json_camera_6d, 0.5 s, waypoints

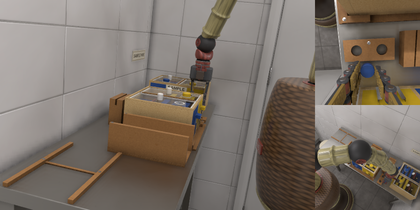R 173 7 1350, -11 97 24, -96 -17 23, 30. Base. Camera 349, 11 -97 -24
{"arm": {"position": [0.173, 0.007, 1.350], "rotation": [-0.263, 0.200, -0.944, -0.958, -0.165, 0.233], "gripper": 0.030}, "base": [0.000, 0.000, 0.000]}

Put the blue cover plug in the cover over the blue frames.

{"arm": {"position": [0.174, -0.092, 1.292], "rotation": [-0.263, 0.197, -0.945, -0.959, -0.161, 0.233], "gripper": 0.025}, "base": [0.000, 0.000, 0.000]}
